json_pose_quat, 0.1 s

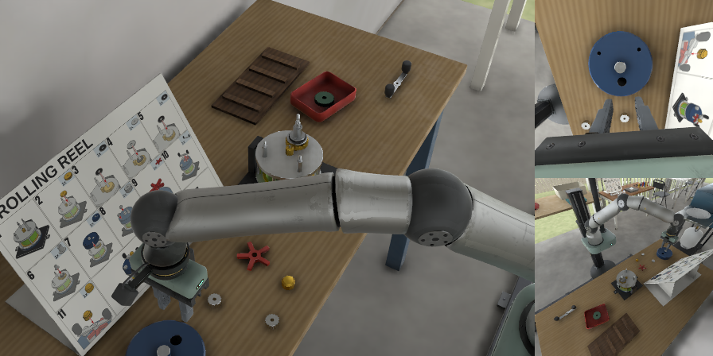R 612 344 111, 0 -1 -100, 100 0 0, 34. Camera 195 784 1056, 34 -59 -74, -87 -50 1
{"arm": {"position": [0.612, 0.344, 0.111], "rotation": [0.001, 0.709, 0.706, -0.003], "gripper": 0.034}}

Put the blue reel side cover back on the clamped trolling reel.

{"arm": {"position": [0.611, 0.380, 0.081], "rotation": [0.000, 0.709, 0.706, 0.000]}}
